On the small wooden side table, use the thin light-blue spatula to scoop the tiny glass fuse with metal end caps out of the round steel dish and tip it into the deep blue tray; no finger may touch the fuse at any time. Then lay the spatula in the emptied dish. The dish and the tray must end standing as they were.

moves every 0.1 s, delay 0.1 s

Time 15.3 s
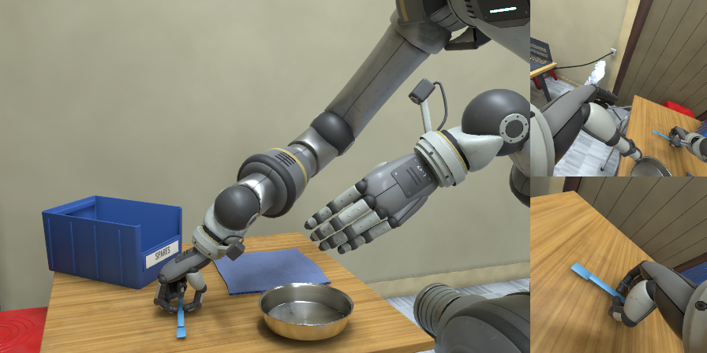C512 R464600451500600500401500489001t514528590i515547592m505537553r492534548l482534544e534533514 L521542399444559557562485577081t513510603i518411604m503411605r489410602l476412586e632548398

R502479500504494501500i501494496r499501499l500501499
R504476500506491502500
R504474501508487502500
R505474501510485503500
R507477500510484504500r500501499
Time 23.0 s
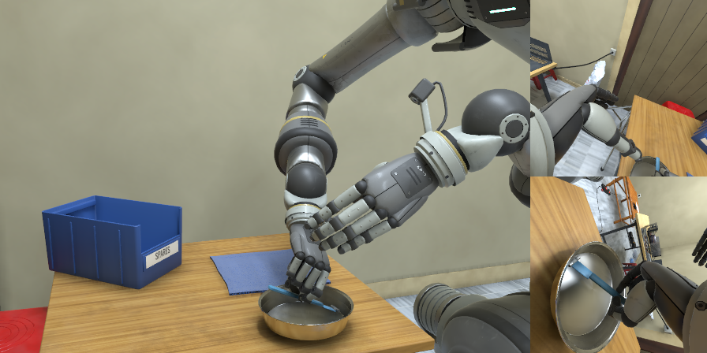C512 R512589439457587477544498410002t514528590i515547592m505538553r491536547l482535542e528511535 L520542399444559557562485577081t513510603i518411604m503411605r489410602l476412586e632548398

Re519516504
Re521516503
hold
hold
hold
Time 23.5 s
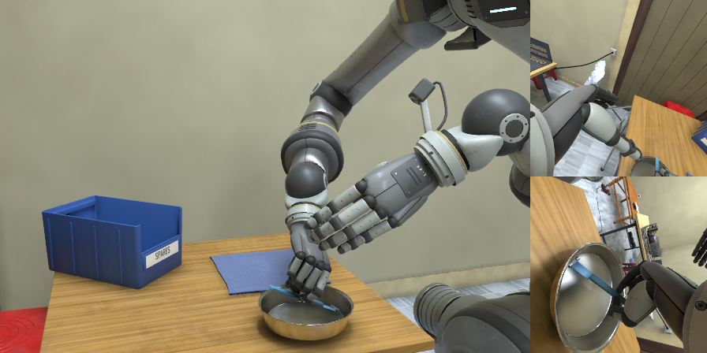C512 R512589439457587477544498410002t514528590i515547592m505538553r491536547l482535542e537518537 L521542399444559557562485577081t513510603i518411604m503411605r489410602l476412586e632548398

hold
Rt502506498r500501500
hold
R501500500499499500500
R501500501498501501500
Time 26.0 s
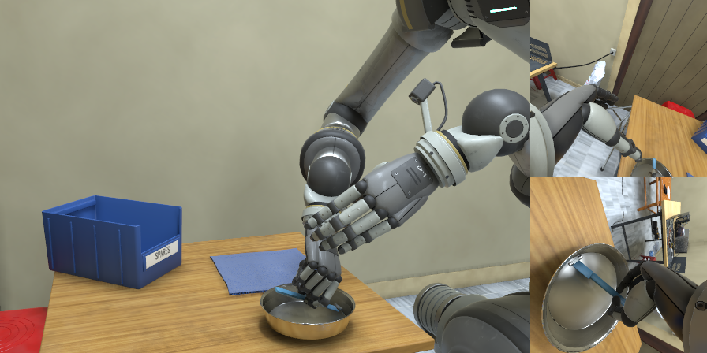C512 R514589437445584497542525413002t514528591i515547592m505538553r492536547l482535542e543527531 L521542399444559557562485577081t513510603i518411604m503411605r489410602l476412586e632548398

R501499501494495497500
R498500504491501495500
R497500507489504493500
R497500507489505493500
R497500508489505493500
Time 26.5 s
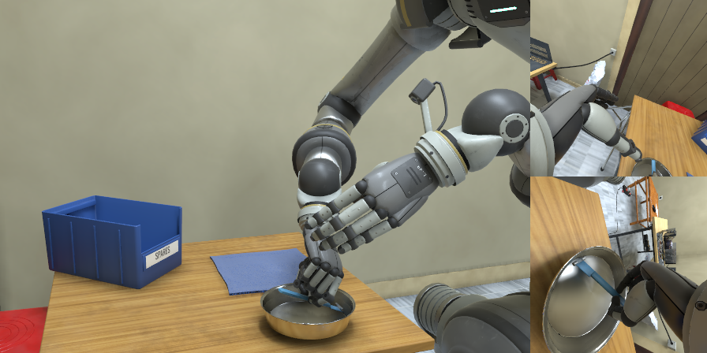C512 R515589438451586484550512414002t515528591i516547591m505538553r492536547l482535542e541523535 L521542399444559557562485577081t513510603i518411604m503411605r489410602l476412586e632548398

R498500506491504494500
R500499504497502498500
R502497501501501501500
R503495500502500500500
R502494501
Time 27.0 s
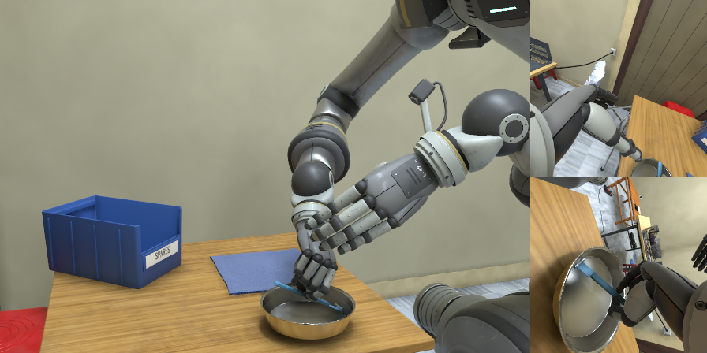C512 R514588440455587477545500411002t515528591i516547591m505538553r492536547l482535542e541519539 L521543399444559557562485577081t513510603i518411604m503411605r489410602l476412586e632548398

R501494501501500499500
R501493501501500499500
R501493500501500499500
R500495500502500497500
R498502499505500491500
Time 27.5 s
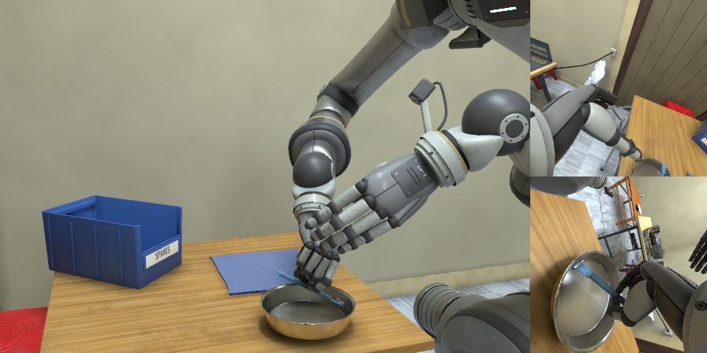C512 R515585441457588479545501411002t515528591i516547591m505538553r492536547l482535542e541518540 L521542399444559557562485577081t513510603i518411604m503411605r489410602l476412586e632548398

R496508498507501486500
R496511498509501484500
R496511498509501484500
R496510498509500484500
R496509498508500484500
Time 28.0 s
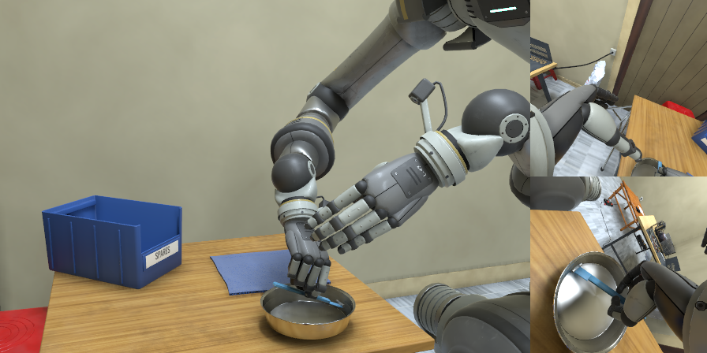C512 R514589440478597491544502410002t515528591i516547591m505538553r492536547l482535542e534519533 L521542399444559557562485577081t513510603i518411604m503411605r489410602l476412586e632548398

R496503498507500487500
R496496498506501489500
R495490498505501489500
R496489499504500489500
R498493499503500493500
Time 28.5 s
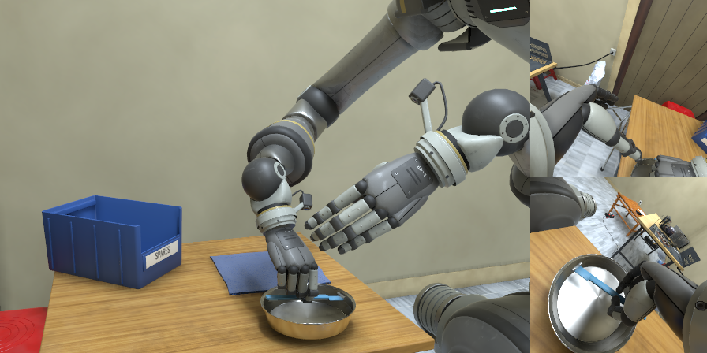C512 R513589440503600503544502410002t515528591i516547591m505538553r492536547l482535542e528521525 L521542399444559557562485577081t513510603i518411604m503411605r489410602l476412586e632548398

hold
hold
hold
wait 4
Rt499506497
hold
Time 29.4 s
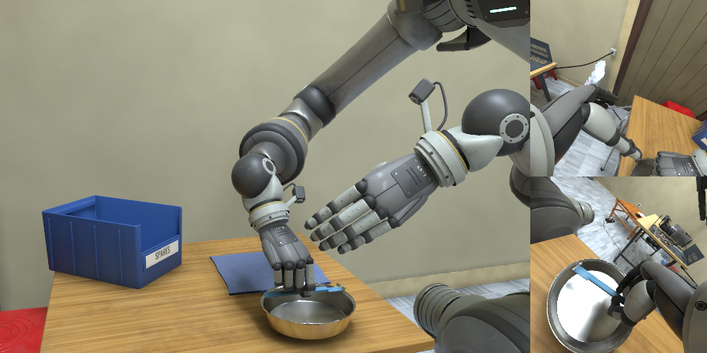C512 R513587439509599506544501410002t515528591i516547591m505538553r492536547l482535542e526520524 L521542399444559557562485577081t513510603i518411604m503411605r489410602l476412586e632548398

R500499500500500498500
R500498500501500497500
R499496499502500496500
R498495500502500495500
R497494501502501494500
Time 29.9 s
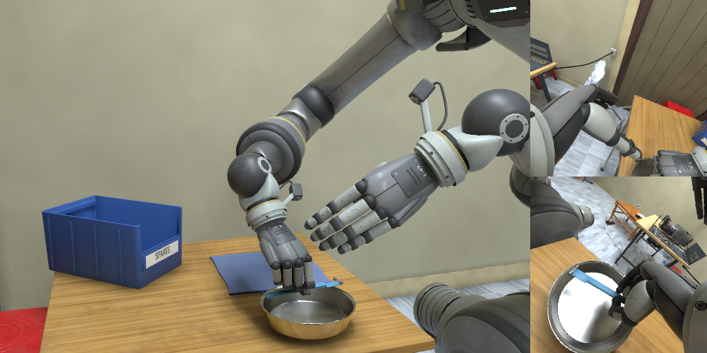C512 R513586439514599508544501410002t514528591i516547591m505538553r492536547l482535542e526520523 L521542399444559557562485577081t513510603i518411604m503411605r489410602l476412586e632548398

R492492505502504494500
R487490509502506495500
R480487514502509496500
R475485518501512497500
R469483521500515499500
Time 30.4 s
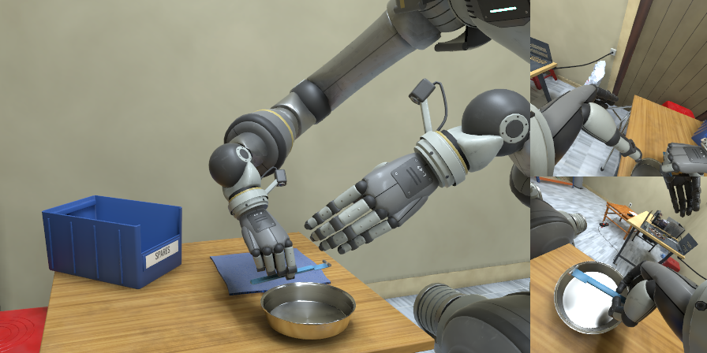C512 R506581444524597509534500406002t514528591i516547591m505538553r492536547l482535542e524518524 L521542399444559557562485577081t513510603i518411604m503411605r489410602l476412586e632548398

R467483523500516500500
R465482525500516500500
R465482525500517500500
R465482525500517500500
R465482524500517500500
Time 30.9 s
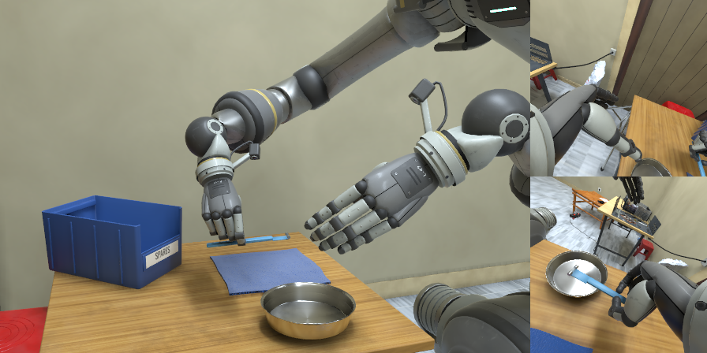C512 R488571457526597501505500400002t514528591i516547591m505538553r492536547l482535542e525511533 L521542399444559557562485577081t513510603i518411604m503411605r489410602l476412586e632548398

R465482524500517500500
R466483525500517500500
R467486525500516500500
R468489524500516500500
R469493524500517500500
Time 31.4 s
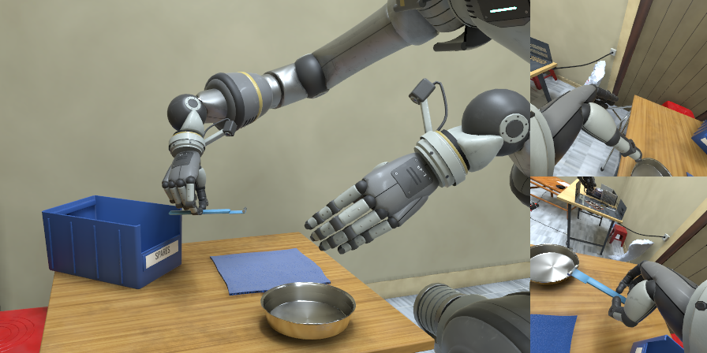C512 R470563470525597493474500403002t514528591i516547591m505538553r492536547l482535542e526505538 L521542399444559557562485577081t513510603i518411604m503411605r489410602l476412586e632548398

R469495524501517500500e498492504
R470498524501517500500e498493502
R471500523500517501500
R472500523500517501500
R473501523500517500500
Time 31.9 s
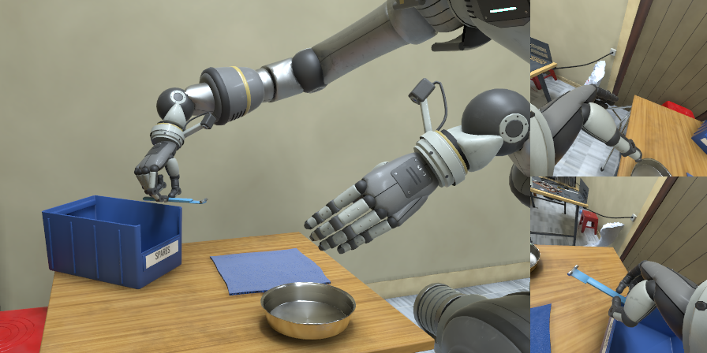C512 R454561482521597486446500416002t514528591i516547591m505538553r492536547l482535542e525502539 L521542399444559557562485577081t513510603i518411604m503411605r489410602l476412586e632548398

R472500522500517500500
R473500521500517500500
R474500521500517500500
R475502521500517500500
R475502520501517501500
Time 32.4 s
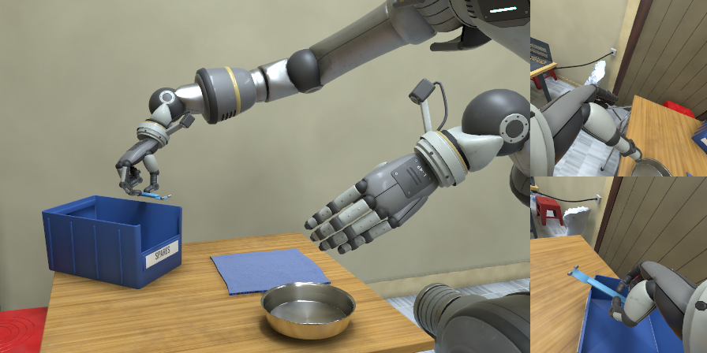C512 R440561494517596479422500437002t514528591i516547591m505538553r492536547l482535542e523502537 L521542399444559557562485577081t513510603i518411604m503411605r489410602l476412586e632548398

R477503518501516501500
R480504515500514500500
R484505513500511500500t502506497
R489503508500508500500
R494502505500505500500
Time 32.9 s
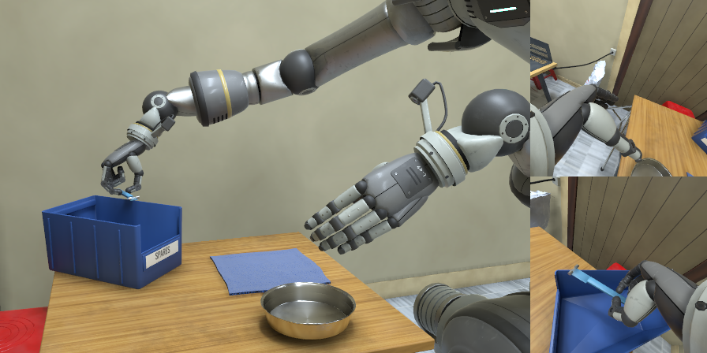C512 R430563502511597476410500457002t514528591i516547591m505538553r492536547l482535542e520503533 L521543399444559557562485577081t513510603i518411604m503411605r489410602l476412586e632548398

R497501503
R499501501
hold
hold
R500503500
R500507500501500500500
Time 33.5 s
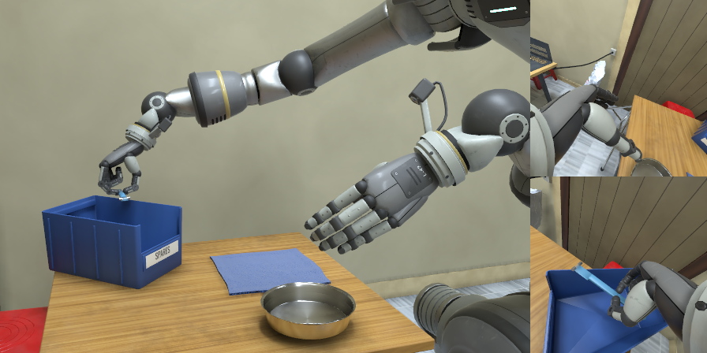C512 R428564503510596476408500461002t515528591i516547591m505538553r492536547l482535542e519503532 L521542399444559557562485577081t513510603i518411604m503411605r489410602l476412586e632548398

R500513500
R500518500501500501500e498504495
R500522500501500501500e497507492
R500524500502500501500
R500526499502500501500
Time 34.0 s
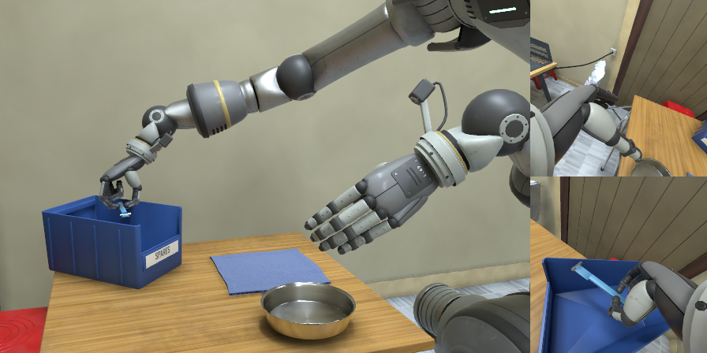C512 R428572503510597478408500461002t515528591i516547591m505538553r492536547l482535542e518505529 L521543399444559557562485577081t513510603i518411604m503411605r489410602l476412586e632548398

R500524500503500501500
R501519499505501501500
R500513499508501503500
R500506499510500504500
R501501499513500504500
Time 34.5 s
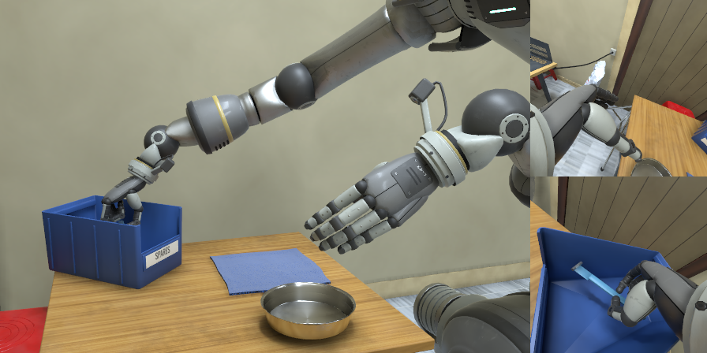C512 R428583503506599487408501462002t515528591i516547591m505538553r492536547l482535542e518510524 L521542399444559557562485577081t513510603i518411604m503411605r489410602l476412586e632548398

R501497498514500505500
R501496496514500505500
R502495496514500505500
R502495495515500505500
R502494495515500505500
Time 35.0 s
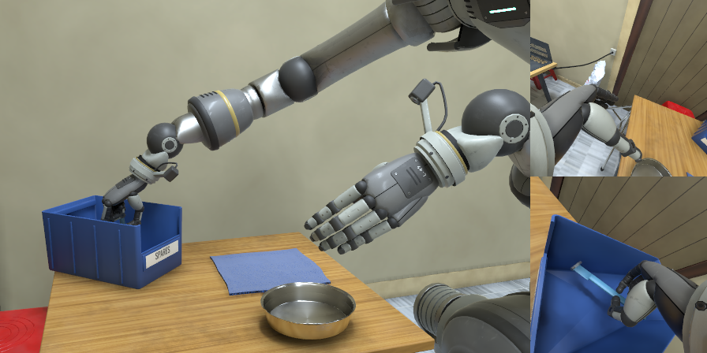C512 R429581502498599513408503462002t515528591i516547591m505538553r492536547l482535542e519506529 L521543399444559557562485577081t513510603i518411604m503411605r489410602l476412586e632548398

R501494495514500505500e499497501
R501494496513500505500e499497500
R501495496511500504500
R501497496508500503500
R501499498505500502500
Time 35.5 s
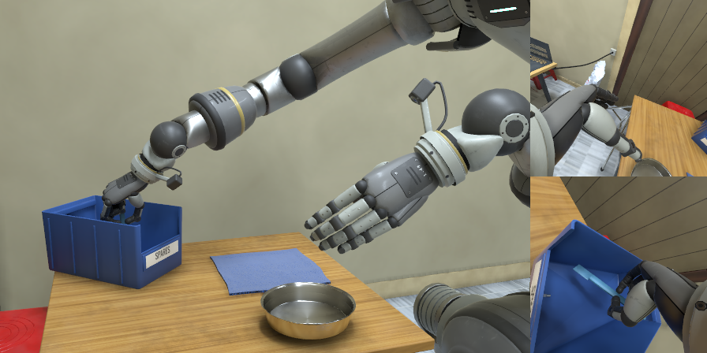C512 R429578501490593535407504463002t515528591i516546591m505538553r492536547l482535542e518505529 L521542399444559557562485577081t513510603i518411604m503411605r489410602l476412586e632548398

R501499499
R500499500501500500500
hold
hold
R500496500499500500500t499506497
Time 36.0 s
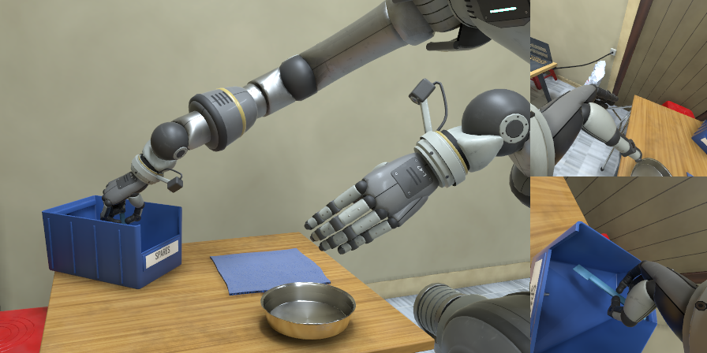C512 R429577500489592538407504463002t515528591i516547591m505538553r492536547l482535542e518506529 L521543399444559557562485577081t513510603i518411604m503411605r489410602l476412586e632548398

R500491501497500499500
R499484502495499498500
R499479503493499497500
R500473503490500496500
R502471502488500496500
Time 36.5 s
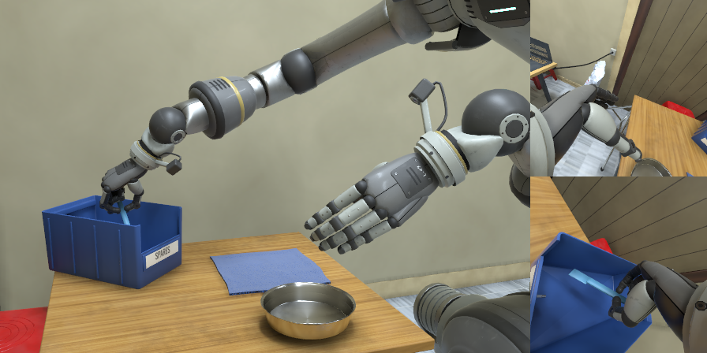C512 R429570501491595530408504462002t514528590i516547591m505538553r492536547l482535542e519502532 L521542399444559557562485577081t513510603i518411604m503411605r489410602l476412586e632548398

R509474498488500496500
R516478493490500496500
R526485486492499496500
R533490480494499497500
R540495476
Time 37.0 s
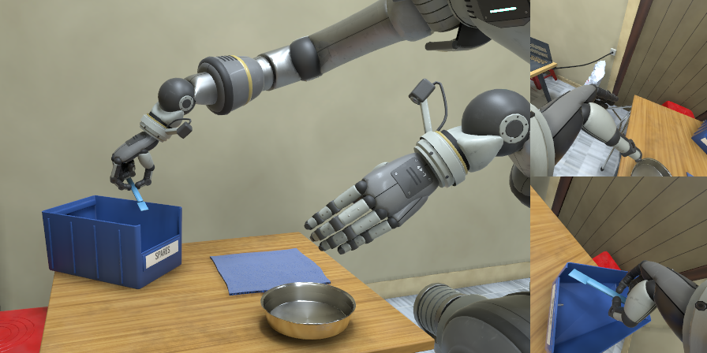C512 R438559496498599512408503461002t514528590i516547591m505538553r492536547l482535542e523496540 L521543399444559557562485577081t513510603i518411604m503411605r489410602l476412586e632548398

R544498473498500499500
R547501471499499499500e511495511
R546501471499499499500
R546501471498499500500
R546502471498499499500
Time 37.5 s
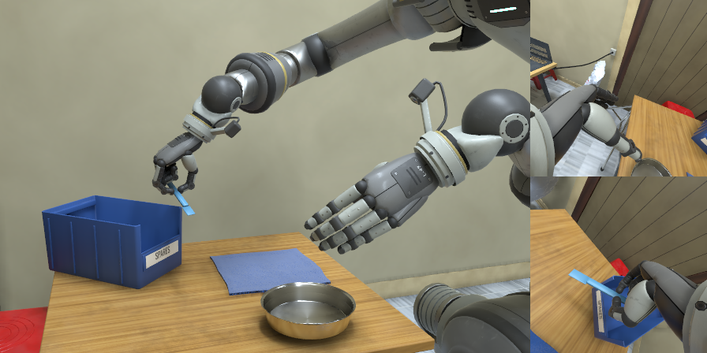C512 R461558481499600509409503460002t514528590i516547591m505538553r492536547l482535542e530493547 L521542399444559557562485577081t513510603i518411604m503411605r489410602l476412586e632548398

R546502471
R545503471499499499500
R545506472
R544510473499499499500
R542517473498499499500e500520490
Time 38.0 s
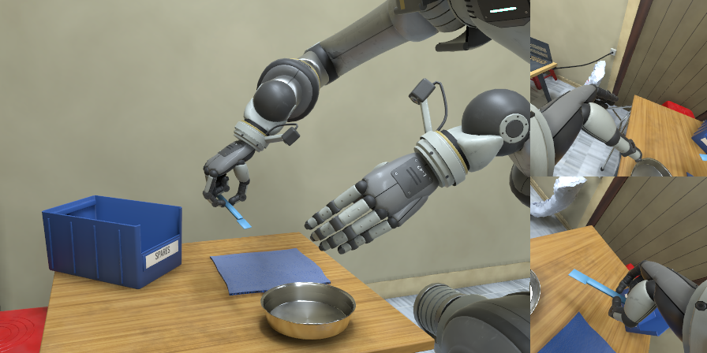C512 R485560466499600507409502458002t514528590i516547591m505538553r492536547l482535542e533498547 L521542399444559557562485577081t513510603i518411604m503411605r489410602l476412586e632548398

R540522474
R539526475499499499500
R538529476
R533530479499499500500t502506497
R528530483
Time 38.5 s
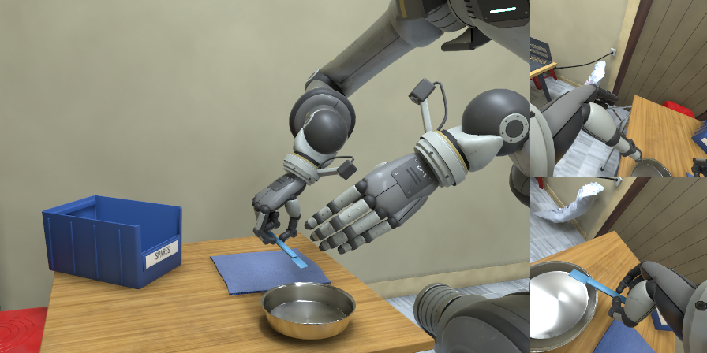C512 R506573452500600505410503457002t514528590i516547591m505538553r492536547l482535542e534512540 L521542399444559557562485577081t513510603i518411604m503411605r489410602l476412586e632548398

R521530487
R514529491e506516489
R508526495
R503523498
R501519500
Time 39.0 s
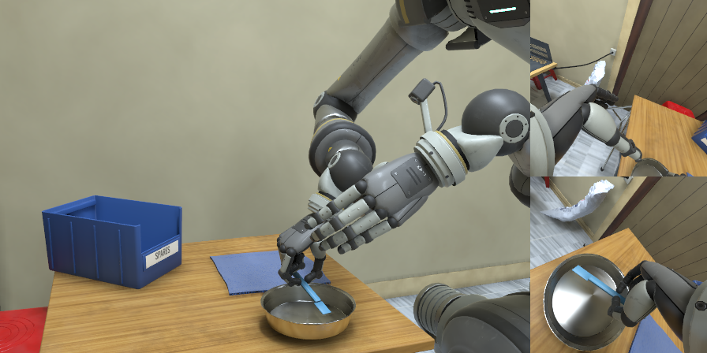C512 R514588447500600504410502456002t515528590i516546591m505538553r492536547l482535542e539523533 L521542399444559557562485577081t513510603i518411604m503411605r489410602l476412586e632548398

R500515500
R500510501
R500506500
R499503500
R500502500
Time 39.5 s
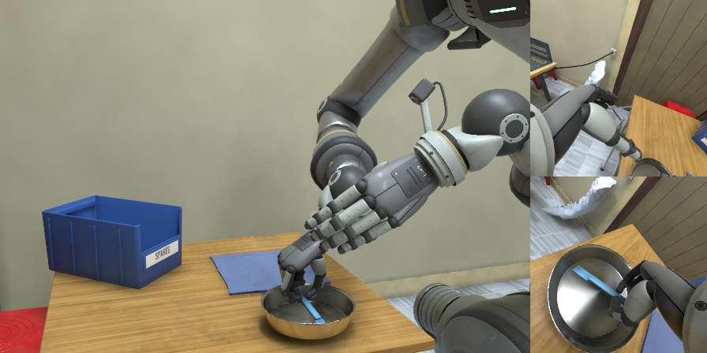C512 R514594447500600504410502456002t515528590i516546591m505538553r492536547l482535542e540526532 L521542399444559557562485577081t513510603i518411604m503411605r489410602l476412586e632548398

R500501500
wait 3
Rt500503499i501497499
Rt500501500i500499500
Rt500499500i500501500
hold
Rt500498500i500501500
Ri500502500
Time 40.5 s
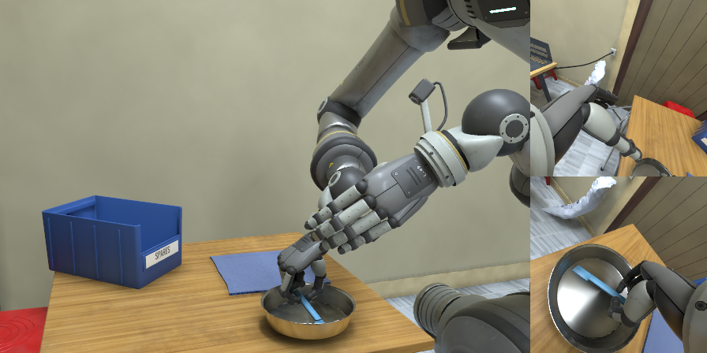C512 R514594447500600504410502456004t515526591i516548591m505538553r492536547l482535542e541526532 L521543399444559557562485577081t513510603i518411604m503411605r489410602l476412586e632548398

Rt500494500i499506500
Rt499492500i498510500m500499504r500500503l500500502
Rt499490501i498512500m500498506r500498505l501498503
Rt498490500i498512500m500499507r500497505l500498505
Rt498491500i499510500m500500505r500498504l500499503
Rt498495499i499507500m500501504r500500503l500500502
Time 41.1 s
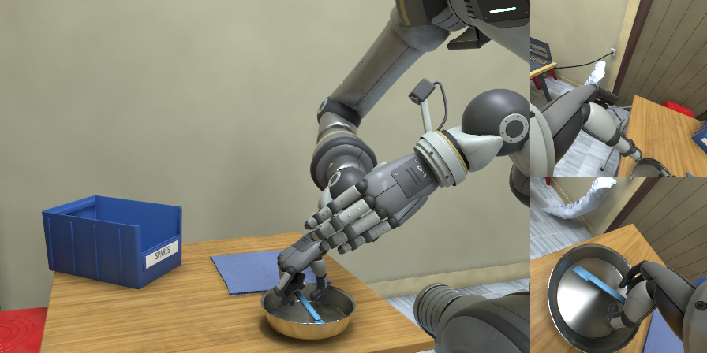C512 R514594447500600504410502456020t514515591i514561591m505536558r492534551l482533546e541526532 L521542399444559557562485577081t513510603i518411604m503411605r489410602l476412586e632548398

Rt500498500r500500503l501500501
Rr500500502l500500501
Rl500500501
Rr500500501l500500501
Rl500500501
Rl500500501
R500499500l501500501
R500497500
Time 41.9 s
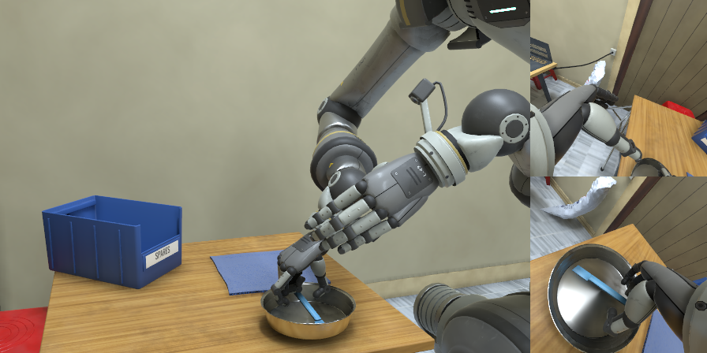C512 R514594447500600504410502456029t513511591i513568591m505537562r492534556l482533549e541526532 L521542399444559557562485577081t513510603i518411604m503411605r489410602l476412586e632548398

R500493500
R500488500
R500482500499500499500
R499475501497500499500e493488508
R499468501496500498500e492484511
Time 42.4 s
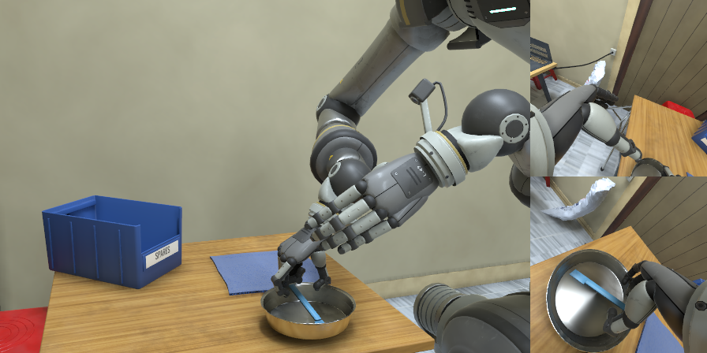C512 R514590447500600504410502456029t513511591i513568591m505537562r492534556l482533550e540524533 L521542399444559557562485577081t513510603i518411604m503411605r489410602l476412586e632548398

R500463501495500497500e494482513
R500458501493500497500e495479515
R499455501492500497500e494476516
R499457501492500496500
R500461501493500496500
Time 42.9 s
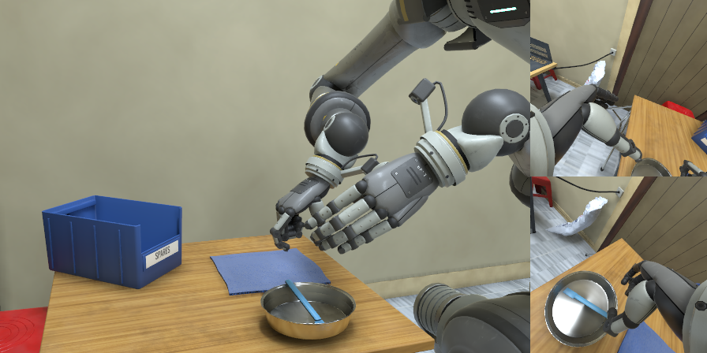C512 R514569447505600493410501456029t513511591i513568591m505537562r492534556l483533550e536514540 L521542399444559557562485577081t513510603i518411604m503411605r489410602l476412586e632548398

R500469501494500497500
R500479500496500499500
R500489500498500499500
hold
hold
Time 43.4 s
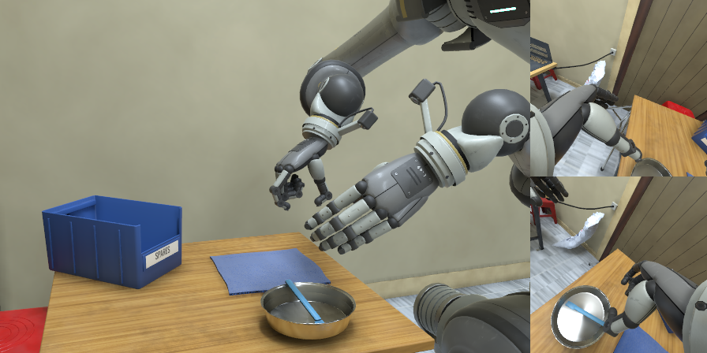C512 R514554447509598484410501456029t513511591i513568591m505537562r492534556l483533550e535506544 L521543399444559557562485577081t513510603i518411604m503411605r489410602l476412586e632548398

hold
R500500500
hold
hold
hold
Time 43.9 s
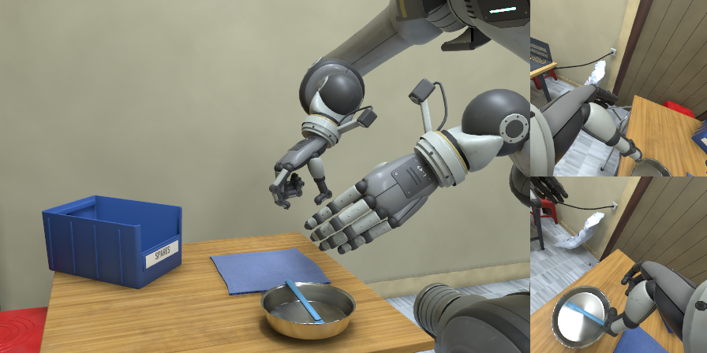C512 R514554447509598484410501456029t513511591i513568591m505537562r492534556l483533550e535506545 L521542399444559557562485577081t513510603i518411604m503411605r489410602l476412586e632548398

hold
hold
hold
hold
hold
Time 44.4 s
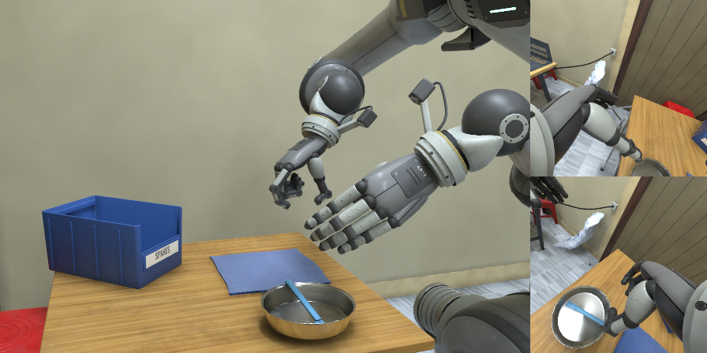C512 R514554447509598484410501456029t513511591i513568591m505537562r492534556l483533550e535506545 L521542399444559557562485577081t513510603i518411604m503411605r489410602l476412586e632548398

done
